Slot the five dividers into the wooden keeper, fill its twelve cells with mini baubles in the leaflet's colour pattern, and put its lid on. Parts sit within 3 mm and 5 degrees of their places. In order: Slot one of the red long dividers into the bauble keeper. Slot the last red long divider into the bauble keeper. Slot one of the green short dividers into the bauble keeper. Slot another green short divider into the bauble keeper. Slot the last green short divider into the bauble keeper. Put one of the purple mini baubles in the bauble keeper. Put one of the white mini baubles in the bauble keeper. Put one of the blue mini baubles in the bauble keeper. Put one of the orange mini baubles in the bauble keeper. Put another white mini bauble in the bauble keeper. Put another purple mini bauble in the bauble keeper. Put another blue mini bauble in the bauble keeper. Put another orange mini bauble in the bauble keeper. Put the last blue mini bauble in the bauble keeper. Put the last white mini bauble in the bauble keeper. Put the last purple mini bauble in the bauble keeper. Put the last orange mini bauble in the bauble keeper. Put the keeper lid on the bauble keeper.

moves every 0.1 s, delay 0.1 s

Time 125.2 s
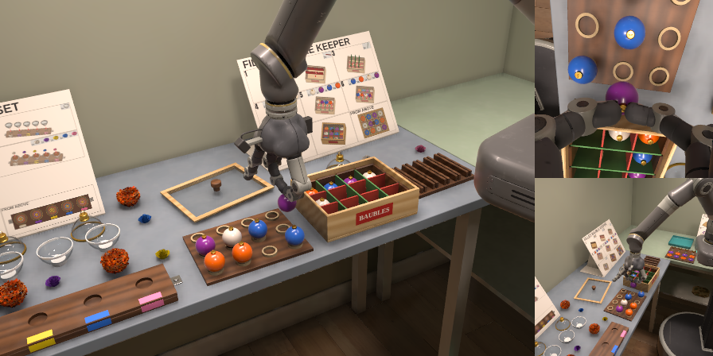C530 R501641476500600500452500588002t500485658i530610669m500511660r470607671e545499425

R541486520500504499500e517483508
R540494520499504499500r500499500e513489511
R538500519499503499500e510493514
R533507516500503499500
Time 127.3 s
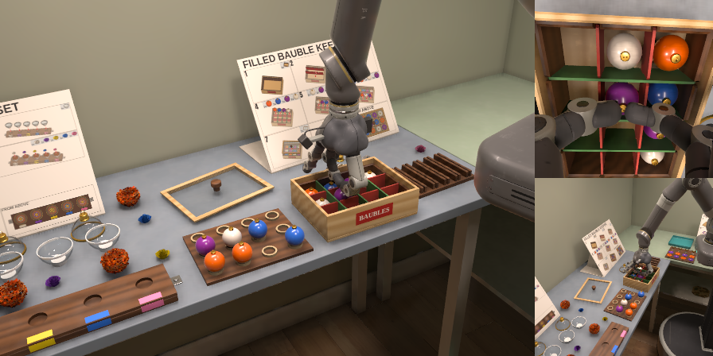C530 R530651490499600503461497592002t500485658i530610669m500511660r470605671e549497441

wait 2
R500500500
hold
Rt500502499i500503498
Rt500501500i500501499m500499500
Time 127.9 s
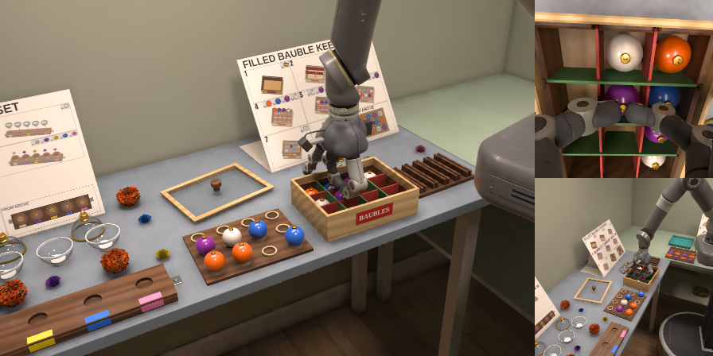C530 R530652490499600503461497592002t500485658i530610669m500511660r470605671e549498442

Rt500499500i500501500m500501500
Rt500498500m500502500
Rt500496500m500504500
Rt500496500i500505496m500505500r500509495
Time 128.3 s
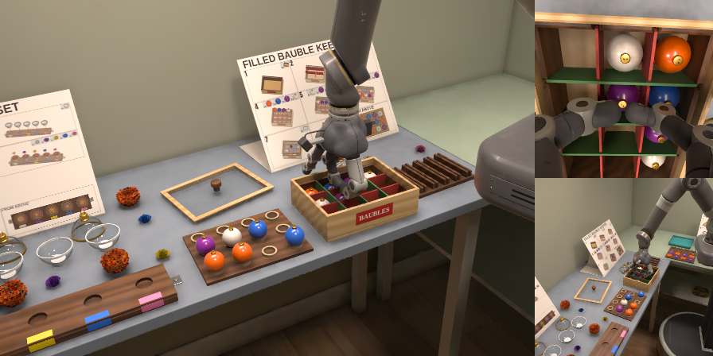C530 R530652490499600503461497592005t500484658i530610669m500513660r470605671e549498442

Ri500510492r500513492
Rr500514490
Ri500507494r500511492
Ri500505496r500507494
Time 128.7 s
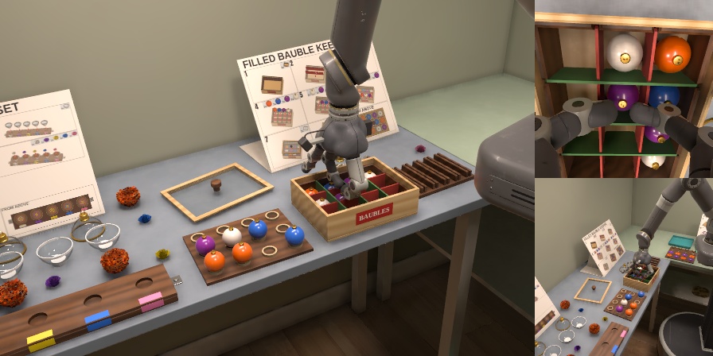C530 R530652490499600503461497592012t500481658i530615665m500516660r470618663e549498442

Ri500505496r500505496
Ri500504497
Ri500505496r500501499
R500499500i500505495
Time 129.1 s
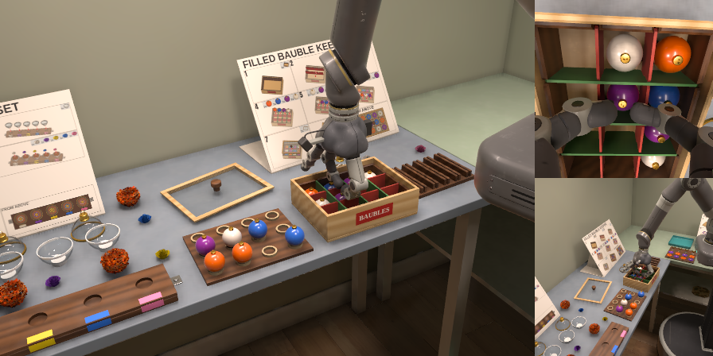C530 R530652490499600503461497592012t500481658i530619662m500516660r470625657e549498442

R500495500i500505495
R500491500i500505496r500503497
R497488498500501500500
R492487496500503500500
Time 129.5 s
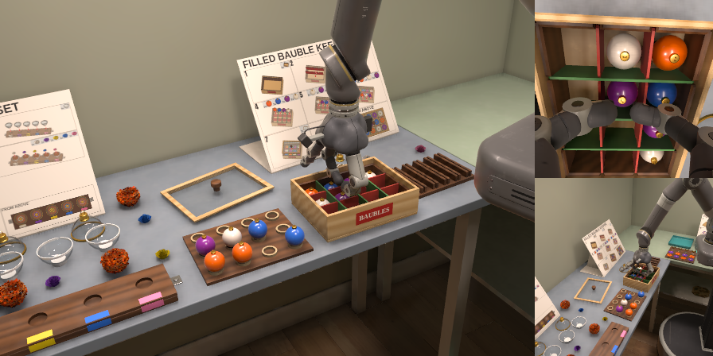C530 R530649490499600503461497592012t500481658i530622660m500516660r470621660e550496441

R482488492500507500500i500502498
R472490487499511500500
R463492483499515500500e485510469
R459494481499517500500
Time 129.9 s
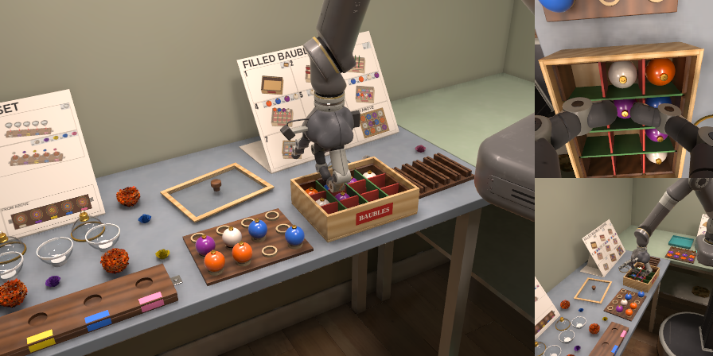C530 R520644486499600502474498596012t500481658i530625657m500516660r470622659e549496433

R457496479499518499500
R457497480499518500500
R457499480500517500500
R459500481500516500500
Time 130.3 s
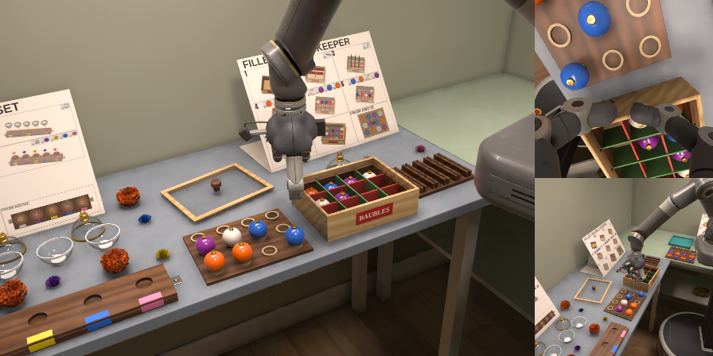C530 R499642475501600501505499600012t500481658i530625657m500516660r470622659e540505417

R464502483499514501500
R470505486499512501500
R477508490500510501500
R484510492500507501500
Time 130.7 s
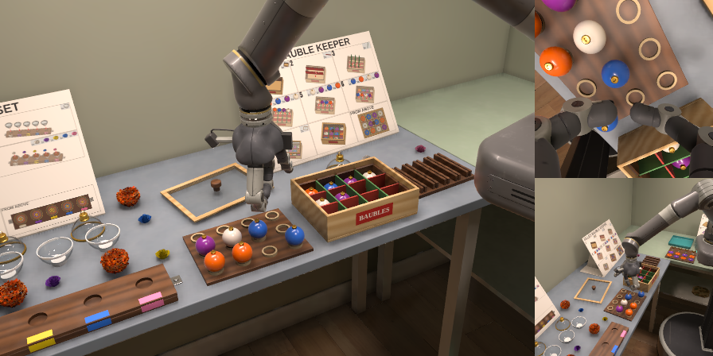C530 R486644469501600500522500598012t500481658i530625657m500516660r470622659e536511412

R492510496
R498507500e496507499
R500504501
hold
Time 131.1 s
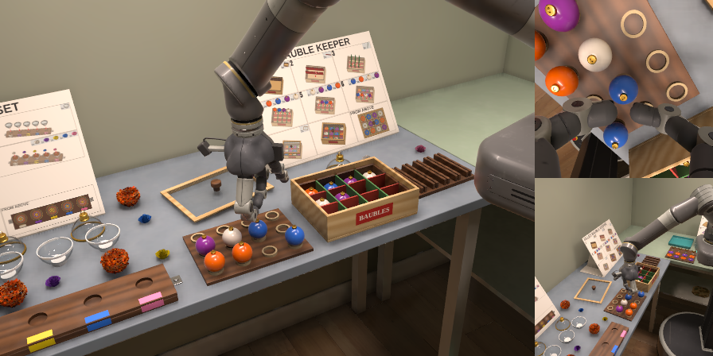C530 R483648468500600500526500596012t500481658i530625657m500516660r470622659e533516410

hold
hold
R501502501
R501506501500501500500
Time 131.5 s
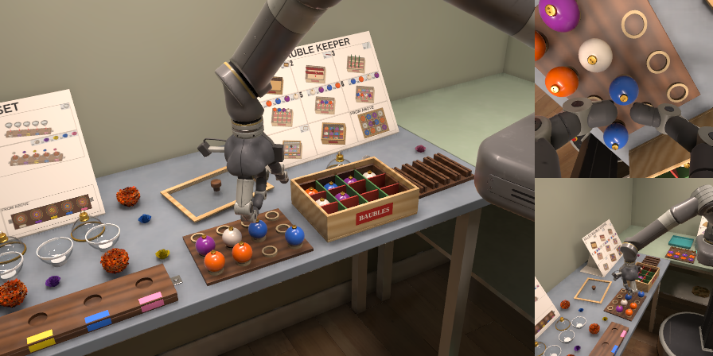C530 R483648468500600500526500597012t500481658i530625657m500516660r470622659e533516410

R502510501
R501511501
R501509501
R500506500
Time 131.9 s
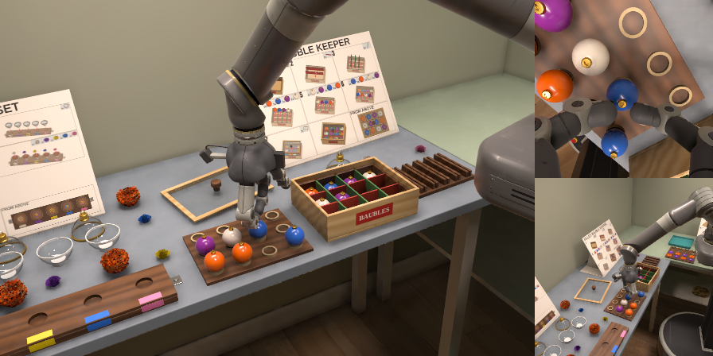C530 R484653468500600500527500596012t500481658i530625657m500516660r470622659e532519411

hold
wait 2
Rt500505500m500495500r500503497
hold
Rt500505500m500495500
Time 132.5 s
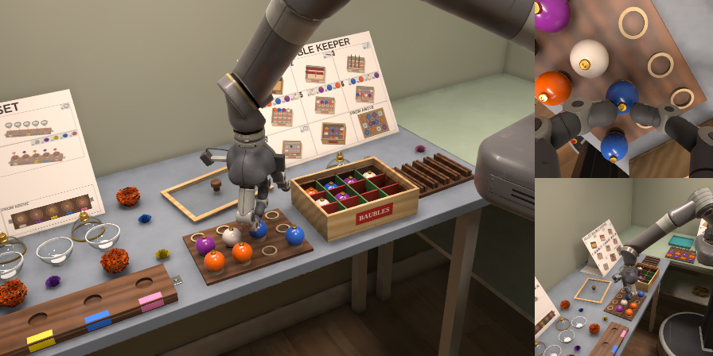C530 R484653468500600500527500596009t500483658i530625657m500515660r470622660e531519411

Rt500504500m500495500r500503497
Rt500504500m500495500
Rt500499499m500499499
Rt500501498i500496503m500496497r500502499
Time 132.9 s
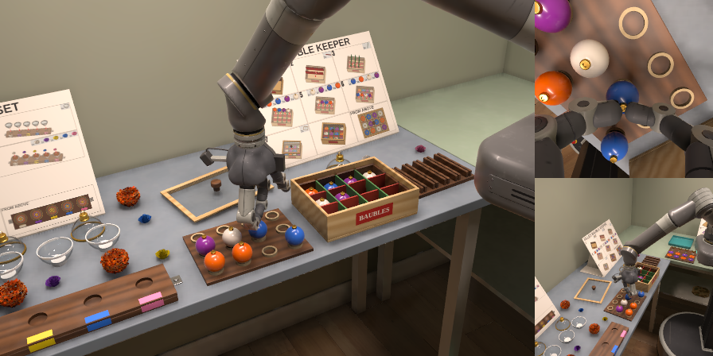C530 R484653468500600500527500596002t500486659i530625657m500511661r470621660e531519411

Ri500493506r500498501
Rt500503498i500493506m500496498r500496503
Ri500492506r500492506
R500498500i500492506r500492506
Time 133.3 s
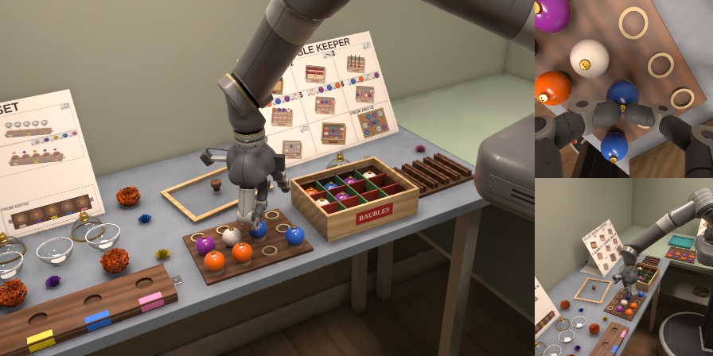C530 R484653468500600500527500596002t500485658i530619661m500511660r470619661e531519411

R500497500i500492506r500492506
R501496500i500492505r500493505
R501495501
R500496501
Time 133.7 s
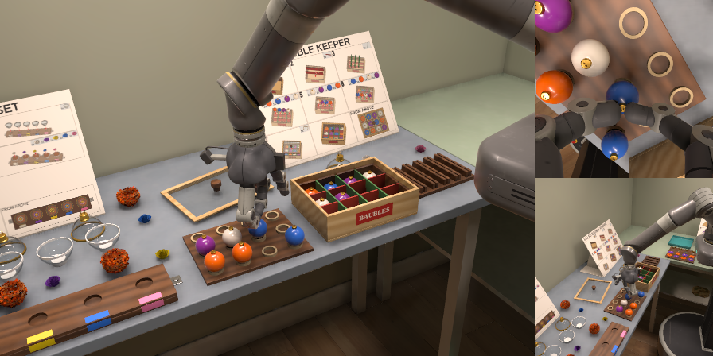C530 R484652468500600500527500596002t500485658i530610668m500511660r470610668e532518411

R500498500i500498501
hold
hold
hold
R500495500
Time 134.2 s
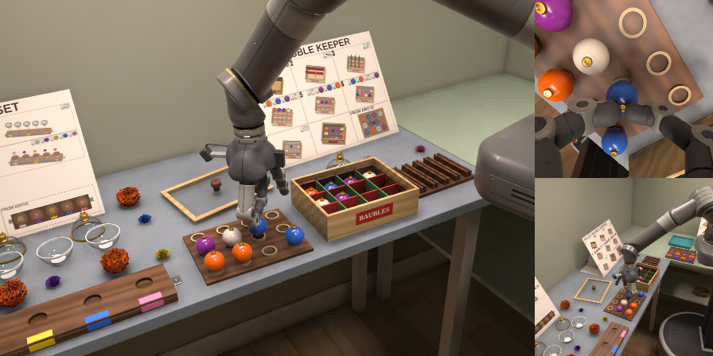C530 R484651468500600500527500596002t500485658i530606670m500511660r470608670e532518411

R501488500
R504479502500501500500
R509474504500504500500
R521476510500509500500
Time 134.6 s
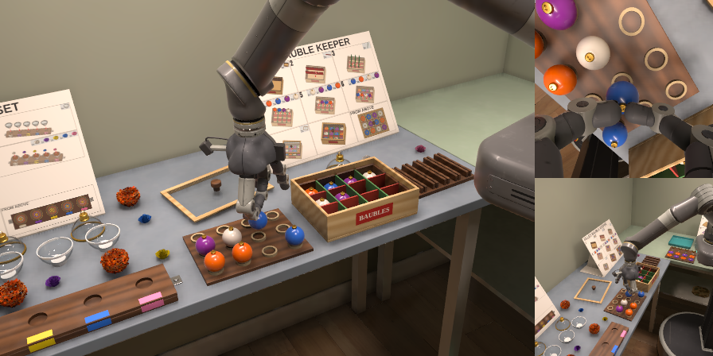C530 R484646468500600500528500596002t500485658i530606670m500511660r470608670e534514410

R534480515499514500500
R541486519499517500500e512484502
R543491520500519499500
R543495519500519499500
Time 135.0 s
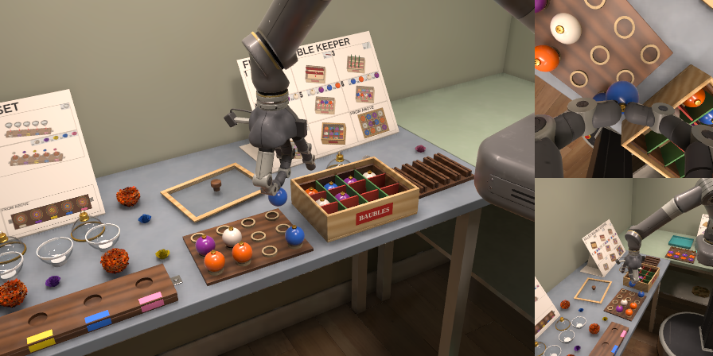C530 R497637475499600500546501589002t500485658i530606670m500511660r470608670e540506411

R543497520500519500500
R544499521500518500500
R543501520500518499500
R542503519500518499500
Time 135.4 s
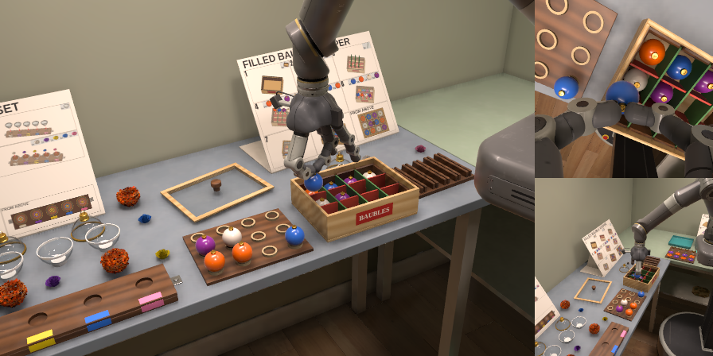C530 R519636485499600500572501569002t500485658i530606670m500511660r470608670e544501416

R541504518500518500500
R537505517500516500500e497502514
R532507515500513500500e495505513
R524510511500510499500e494506513
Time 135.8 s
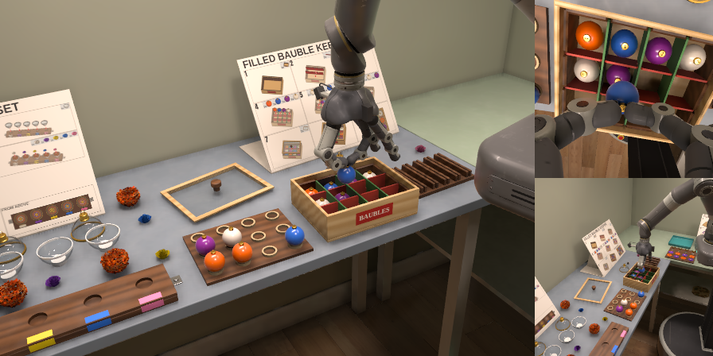C530 R534637492499600500586501551002t500485658i530606670m500511660r470608670e544500421

R518511508500508499500e494507512
R510511504
R503509501500501500500
hold
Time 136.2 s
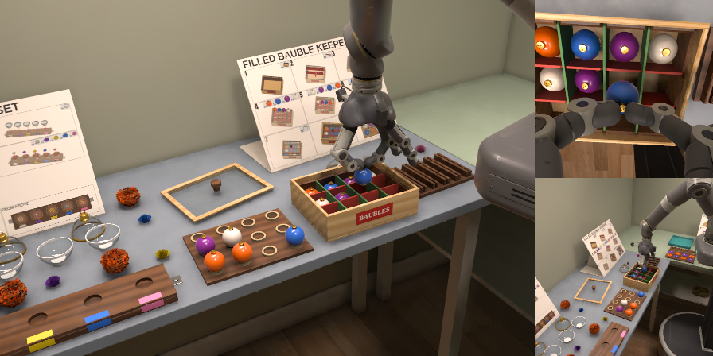C530 R542642496499600499592501540002t500485658i530606670m500511660r470608670e541503426

hold
hold
R499503499
R499507499501500499500
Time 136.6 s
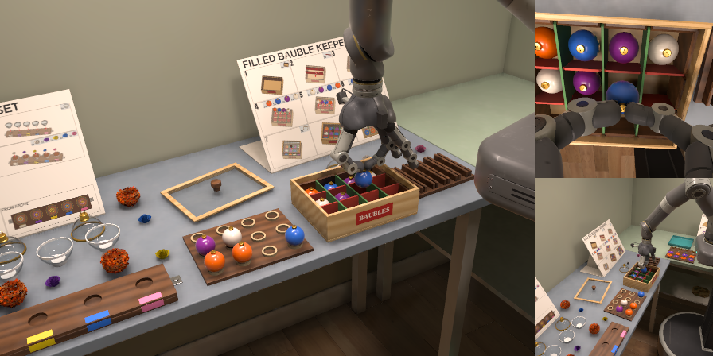C530 R542643496499600499592501540002t500485658i530606670m500511660r470608670e541503427

R500511500
R499514499500500499500
R499514500
R500512500
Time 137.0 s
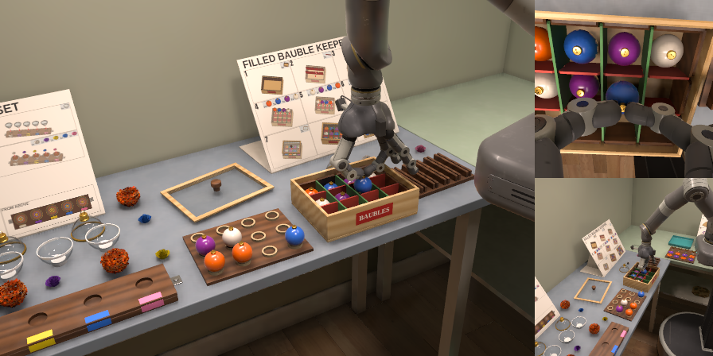C530 R542648495501600500592499540002t500485658i530606670m500511660r470608670e538507427

R500508500
R500505500
hold
hold
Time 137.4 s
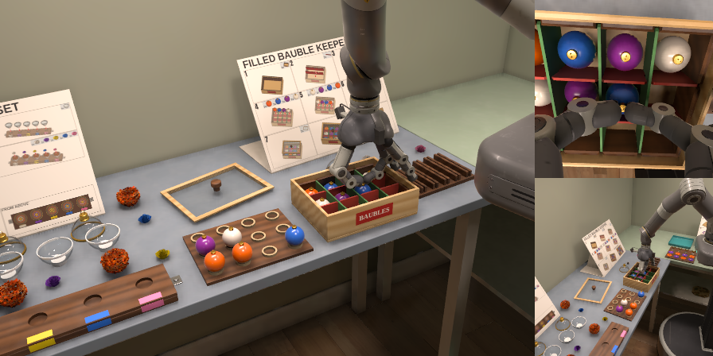C530 R542652495501600500592499540002t500485658i530606670m500511660r470608670e536509429

hold
Rt500501499m500498499
Rt500499500m500499500
Rt500498500m500502500
Rt500497500m500503500
Rt500496500i500504497m500506500r500504497
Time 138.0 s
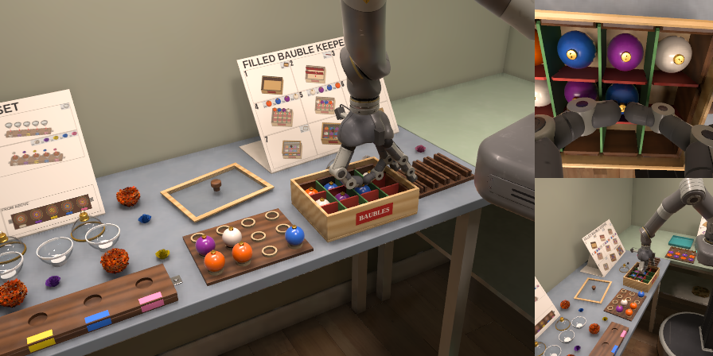C530 R542652495501600500592499540003t500485658i530606670m500511660r470608670e536509429

Rt500497500i500511493m500505500r500510493
Ri500515490r500513490
Ri500513491r500511491
Ri500508493r500508494
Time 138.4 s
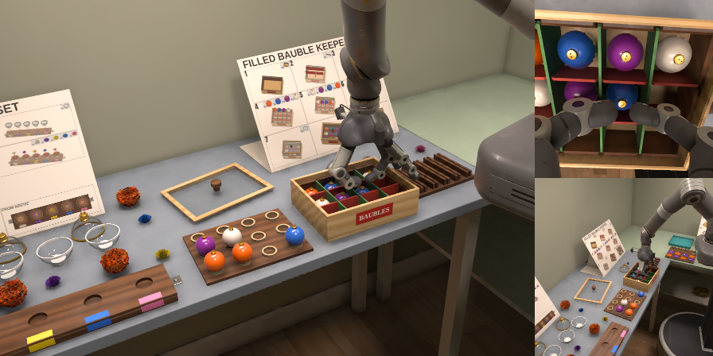C530 R542652495501600500592499540011t500481658i530615665m500516660r470616664e536509429

Ri500505496r500505496
hold
Rr500501499
hold
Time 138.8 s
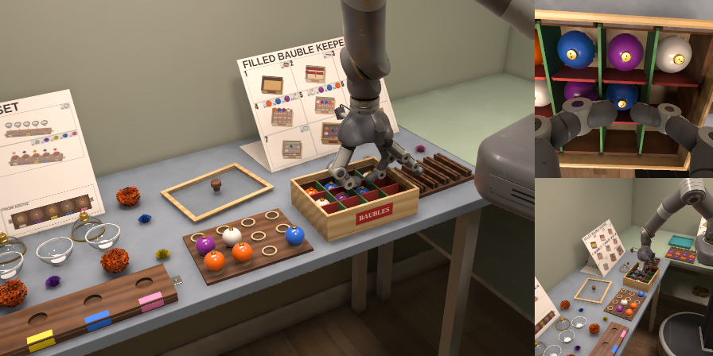C530 R542652495501600500592499540012t500481658i530625657m500517660r470624657e536509429

R501497500
R501493500
R498490499500501500500
R495488497
R488489492500503500500
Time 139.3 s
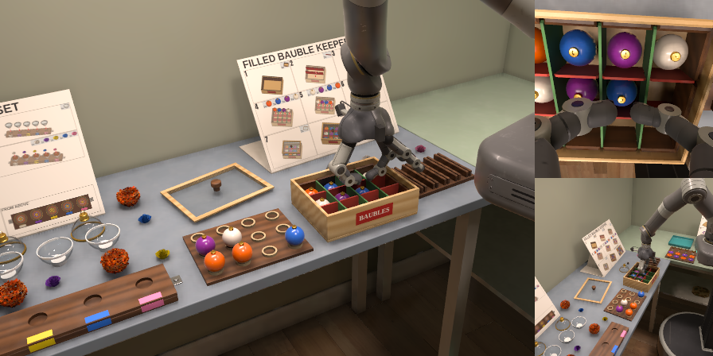C530 R542649495501600500592499539012t500481658i530624657m500517660r470624657e538508428

R479491485500506500500
R469493479500508500500
R461494474500509500500e497509462
R458495470500510500500
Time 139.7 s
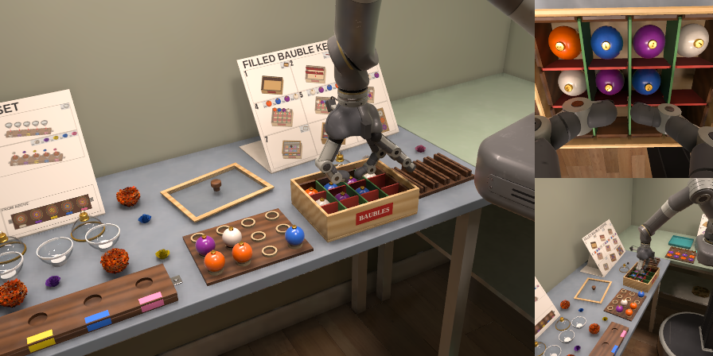C530 R533645489501600500595499532012t500481658i530624657m500517660r470624657e538507418

R456495469500511500500
R456496470500511500500
R456498470500511501500
R456499469500511501500
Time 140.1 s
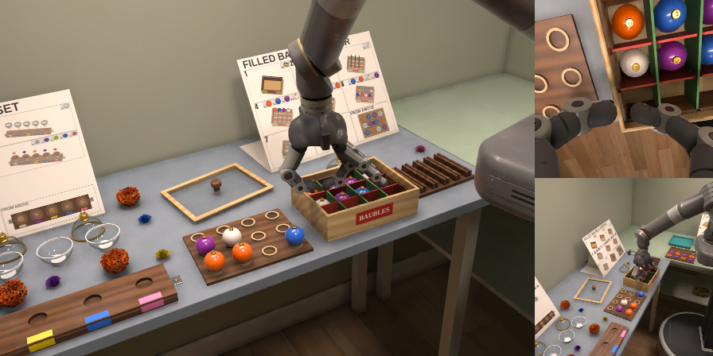C530 R514643475501600500599499516012t500481658i530624657m500517660r470624657e538513401

R456499470500511501500
R456500471499511501500
R457502471499511501500e496521480
R461503473500510500500e496522481
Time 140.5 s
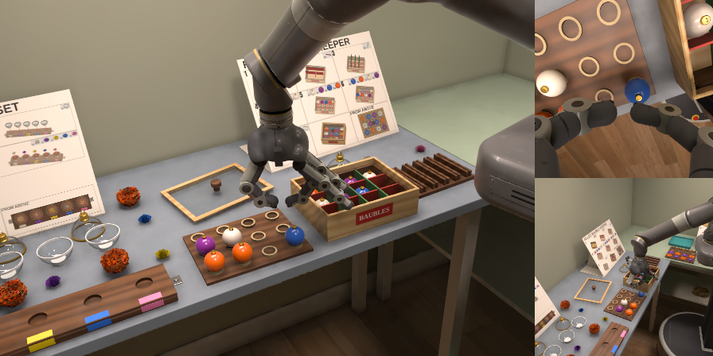C530 R492642460501600500600499496012t500481658i530624657m500517660r470624657e536523388

R467504476500508500500e496519487
R473506481500506501500
R480509487500505501500
R488509492499503501500
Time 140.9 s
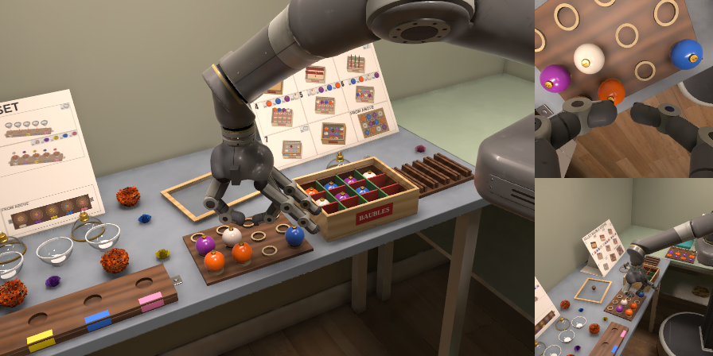C530 R479644451501600501599499485012t500481658i530624657m500517660r470624657e535529383

R495508497
R499505500500500501500
hold
R501501500
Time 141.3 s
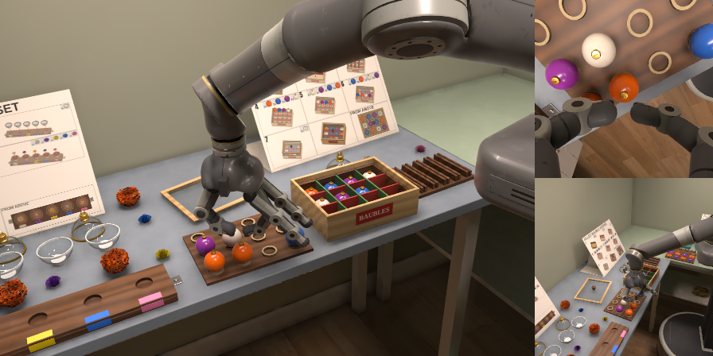C530 R476648448500600500598500482012t500481658i530624657m500517660r470624657e534532383

hold
hold
R501502501
R501506501
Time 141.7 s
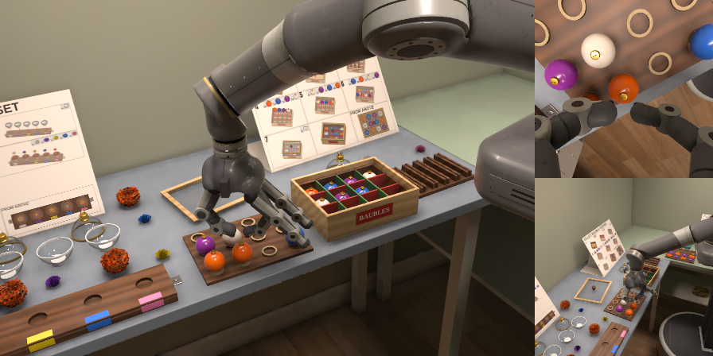C530 R476648448500600500598500482012t500481658i530624657m500517660r470624657e534533383

R501510501
R501512501500501500500
R501509500
R500505500500500500500
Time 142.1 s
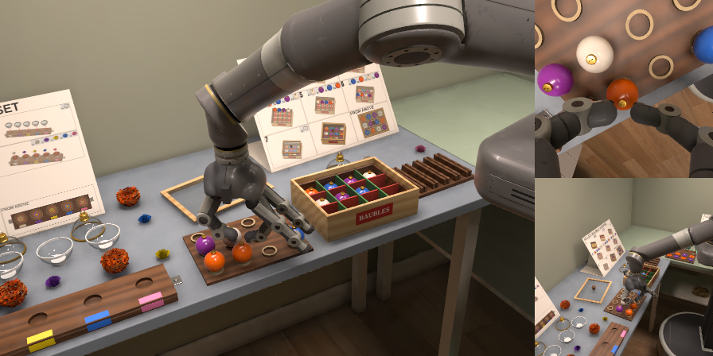C530 R477652449500600500598500482012t500481658i530624657m500517660r470624657e533535384

hold
R500501500
hold
R501500500
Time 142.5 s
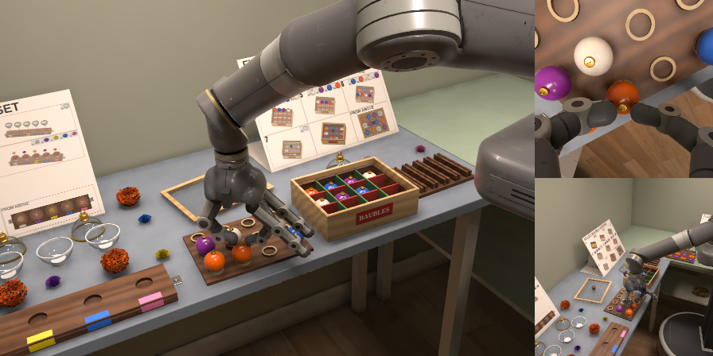C530 R477654449500600500598500482012t500481658i530624657m500517660r470624657e532536384

Rt500504500m500496500
Rt500505500m500495500
Rt500505500m500495500
Rt500504500m500495500
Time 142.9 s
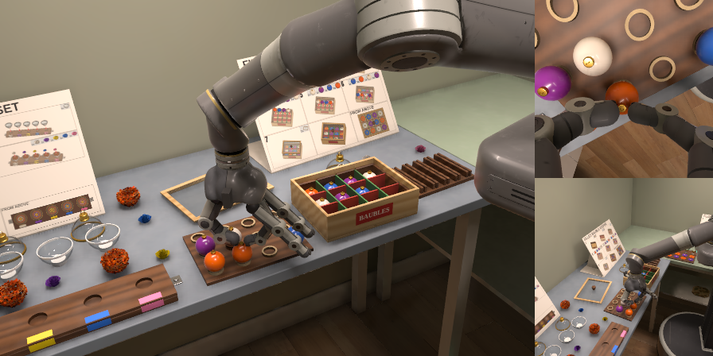C530 R477654449500600500598500482006t500484658i530624657m500513660r470624657e533536384

Rt500504500m500495500
Rt500499499m500499499
Rt500501498i500498501m500497497r500497502
Ri500495504m500496497r500493506
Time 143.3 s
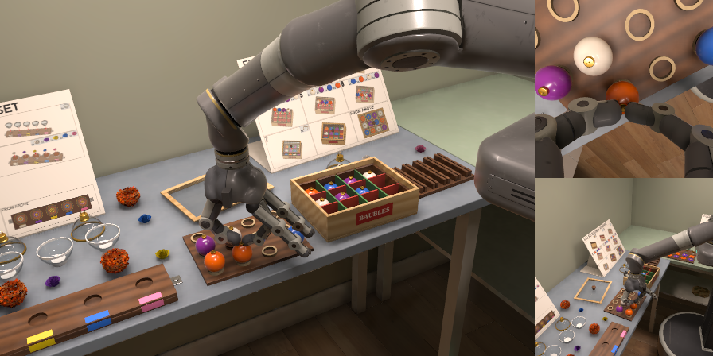C530 R477653449500600500598500482002t500485658i530624657m500511661r470624657e533535384

Rt500503498i500493506r500493506
R500499500i500492506r500492506
Rt500503499i500492506r500492506
R500498500i500493505r500492506
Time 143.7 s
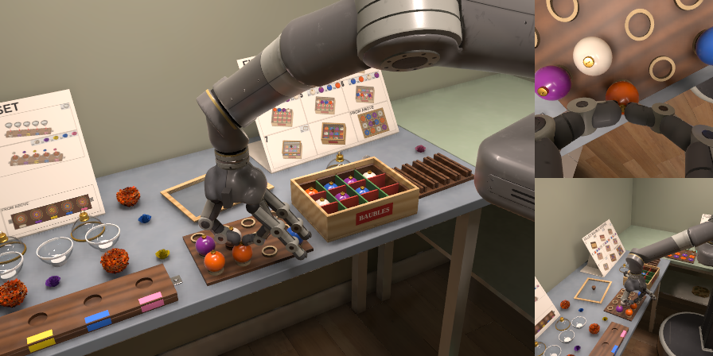C530 R477653449500600500598500482002t500485658i530616664m500511660r470616664e533536384

R501497500i500492505r500492505
R501495500
R500494501i500494503r500496502
hold
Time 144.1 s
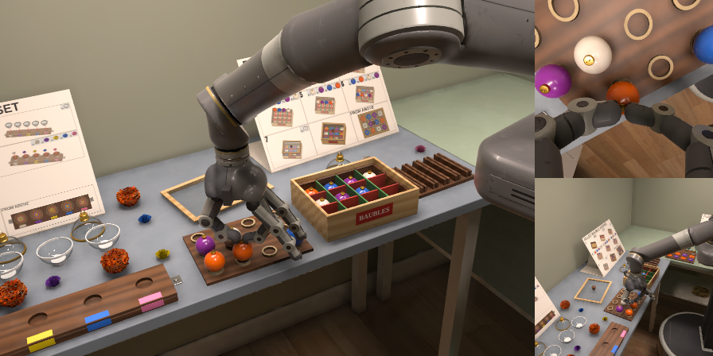C530 R477652449500600500598500482002t500485658i530608669m500511660r470607670e533535383

hold
hold
R500495500
R501489500
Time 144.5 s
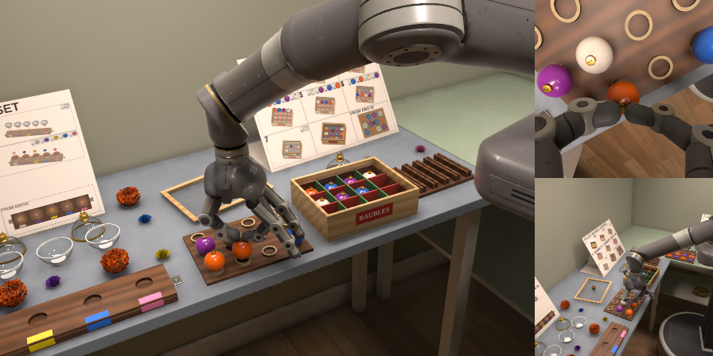C530 R477651449500600500598500482002t500485658i530605670m500511660r470606670e533534384

R506482503500501500500
R513478508500503500500
R524478515500507500500
R534481522500509500500e507483502
